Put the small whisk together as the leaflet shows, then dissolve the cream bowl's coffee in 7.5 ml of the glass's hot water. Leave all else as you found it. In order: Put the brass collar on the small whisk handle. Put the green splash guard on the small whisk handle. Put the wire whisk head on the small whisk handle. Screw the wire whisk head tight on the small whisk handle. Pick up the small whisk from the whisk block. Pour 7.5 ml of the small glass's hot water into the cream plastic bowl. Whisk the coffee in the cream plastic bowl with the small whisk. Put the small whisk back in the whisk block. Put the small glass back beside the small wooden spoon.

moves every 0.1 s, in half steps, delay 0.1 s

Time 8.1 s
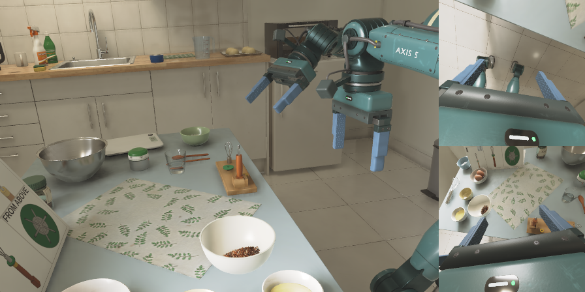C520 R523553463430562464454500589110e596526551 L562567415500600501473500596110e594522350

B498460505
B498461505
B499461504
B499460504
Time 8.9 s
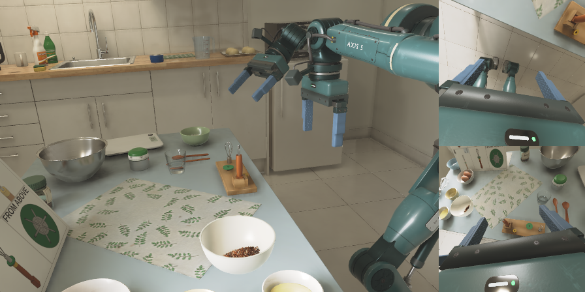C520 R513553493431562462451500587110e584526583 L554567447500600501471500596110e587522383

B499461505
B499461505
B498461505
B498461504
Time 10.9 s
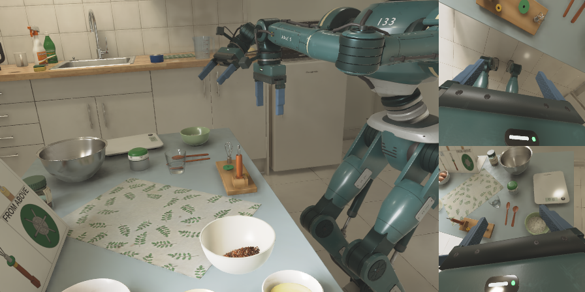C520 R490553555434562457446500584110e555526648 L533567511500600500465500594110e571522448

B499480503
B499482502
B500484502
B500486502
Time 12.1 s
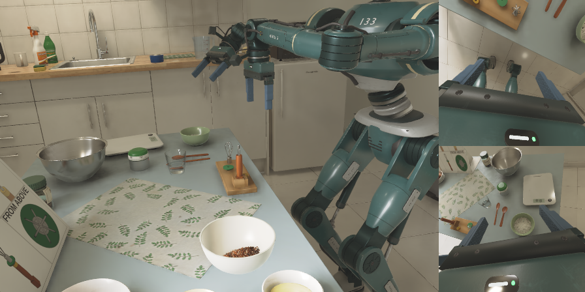C520 R484553568435562456445500583110e549526662 L528567525500600500463500593110e568522462

hold
hold
L500502486498534506460
L499504473495568514500
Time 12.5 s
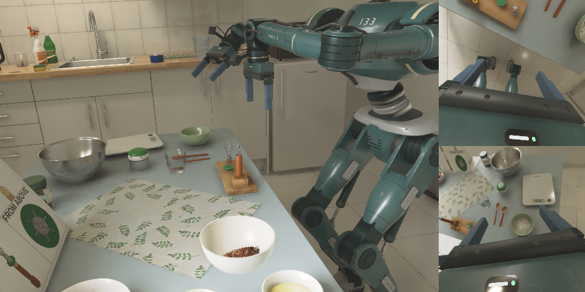C520 R484553569434562456445500583110e549526662 L528567525500600500467499594109e568522461

L499506466492578516500
L499506466490578515500
L498506467488580514500
L499506466487578513500e521492466
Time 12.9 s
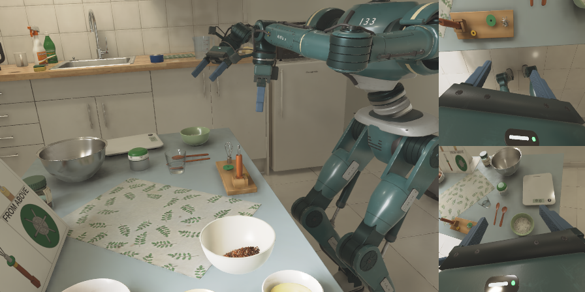C520 R484553569434562456445500583110e549526662 L528568518487599498526505597074e572523453

L499504466484578513500e524490465
L499504466481578514500e523488470
L498506467477576513500
L498502467475576512500
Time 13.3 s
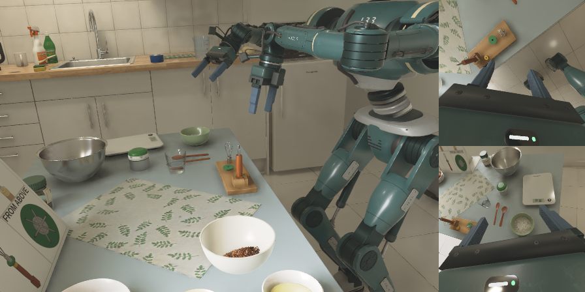C520 R484553569434562456445500583110e549527662 L528569510475597496574522564070e578520445

L501502467473576511500
L501506467471574511500
L498504467469574510500
L498504467466574511500
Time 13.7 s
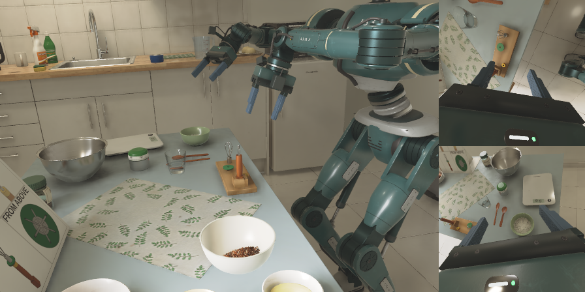C520 R484553569434562456445500583110e549527662 L528570503463593494592537508070e584519439

L499504466463572511500e528480476
L501504467462570510500
L500502468460568509500
L500504468460566509500
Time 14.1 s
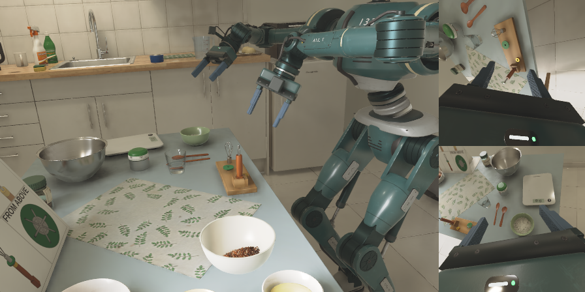C520 R484553569434562456445500583110e549527662 L527571495451587492577538448070e590515434

L499504466456566509500
L501504467454566507500
L500502468454560507500
L499502473459552506500
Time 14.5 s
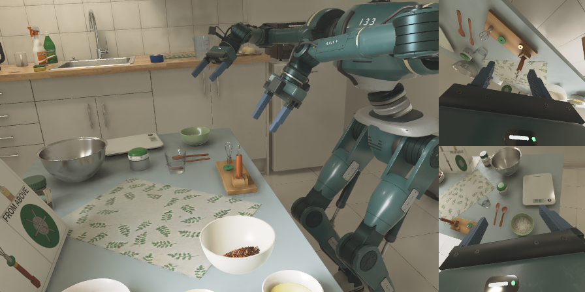C520 R484553569434562456445500583110e549527662 L527572488441580491537517409070e597513429

L500500483473534504500
L501500491486516503500
L501500496494506501500
hold
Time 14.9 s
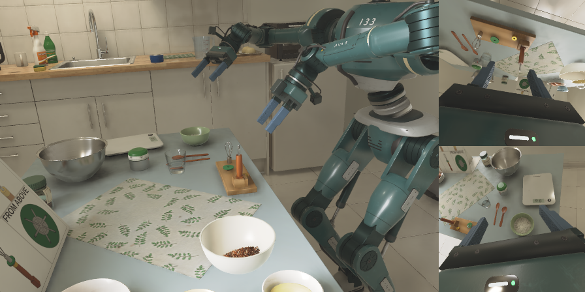C520 R484553569434562456445500583110e549527662 L527572485437577490516500401070e599512428

hold
hold
L489514498500476500462
L477528494500452500500
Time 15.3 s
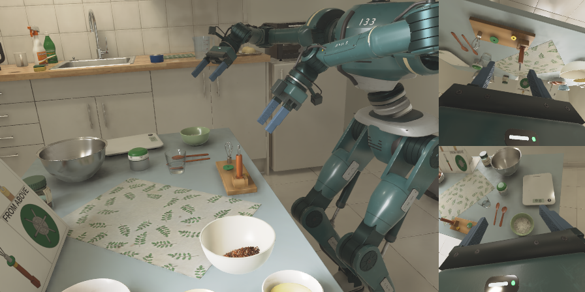C520 R484552569434562456445500583110e549527662 L526573484438577485523500403068e597512429

L473534496500444500500e426518552
L476532496499444502500e434518552
L479530495499444502500e440522553
Re500504500 L479532495500446500500
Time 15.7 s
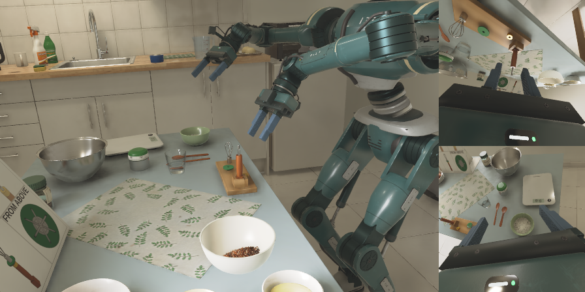C520 R484553569434562456445500583110e549526662 L521580483449577460562500421032e582517441

L479536498500454500500
L478542500500464500500
L476546500499480502500
L478554500
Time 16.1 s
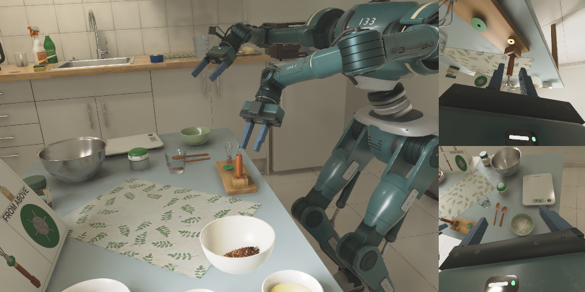C520 R484553569434562456445500583110e549526662 L516590483462577448581500441032e574525450

L482552498500500500500
L487542494e496516509
L493528496
L498514496
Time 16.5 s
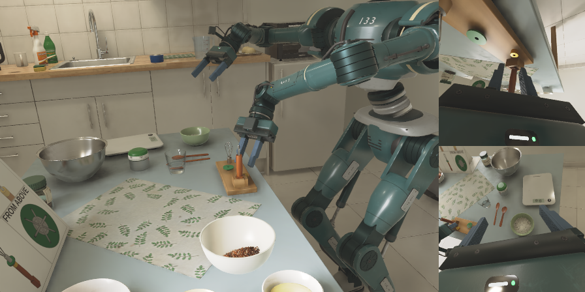C520 R484553569434562456445500583110e549526662 L513599482462577448581500441032e573529453

hold
hold
hold
L500510500
L500524500
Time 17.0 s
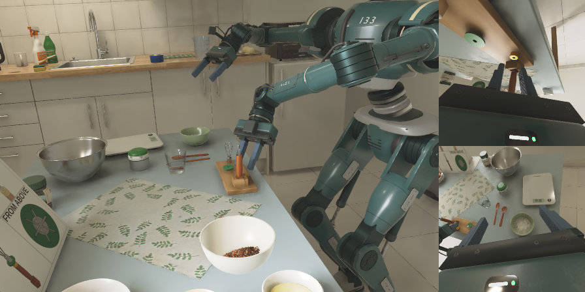C520 R484553569435562456445500583110e549526662 L513600482462577448581500441032e573530453

L502528501
L502526501
L500516500
hold
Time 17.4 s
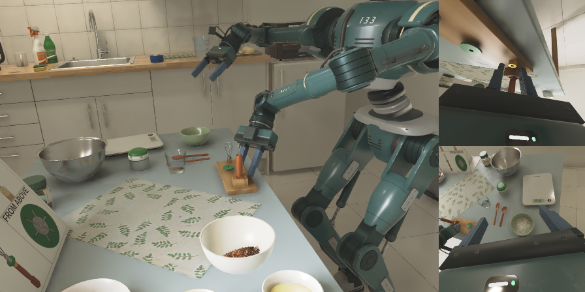C520 R484553569434562456445500583110e549526662 L513606482462577448581500441032e573533454

hold
L501500503500500500480
hold
L500500500
